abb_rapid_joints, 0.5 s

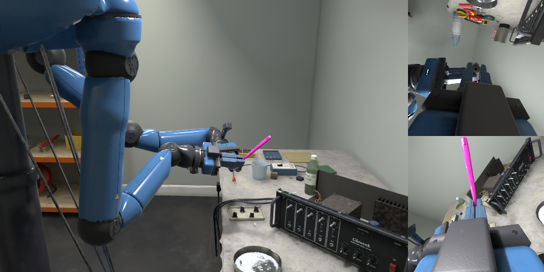R joints -22 -19 128 -67 -61 94, 476 -251 1014, 83 -53 -16, -53 -67 -52, 6. L joints -24 35 54 80 -90 91, 498 -212 980, -40 -90 -17, 92 -40 -2, 18. Torso joints 673. Base. Camera -277 -909 1393, 65 71 -28, 74 -67 0
T_ROB_R: MoveAbsJ [-21.7,-19.4,128.3,-67.3,-60.6,93.8], vmax, fine, tool0;
T_ROB_R: g_MoveTo 5.6;
T_ROB_L: MoveAbsJ [-24.1,34.9,54.3,80.0,-89.6,90.5], vmax, fine, tool0;
T_ROB_L: g_MoveTo 18.3;
Set_torso [673.0];
Set_base [0.0,0.0,0.0];

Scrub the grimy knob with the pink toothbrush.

T_ROB_R: MoveAbsJ [-24.8,-20.7,122.7,-79.5,-60.3,106.9], vmax, fine, tool0;
T_ROB_R: g_MoveTo 0.0;
T_ROB_L: MoveAbsJ [-24.1,35.0,54.1,80.1,-90.0,144.9], vmax, fine, tool0;
T_ROB_L: g_MoveTo 0.0;
Set_base [0.1,0.0,0.0];
